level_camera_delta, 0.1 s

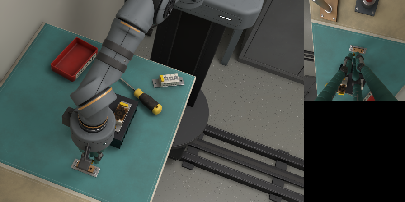R -19 995 466, 1 100 2, -81 1 -58, 11. Base. Camera 1915, 11 83 55, 99 -14 0

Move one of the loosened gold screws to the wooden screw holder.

R499516501499500500497 B500500500
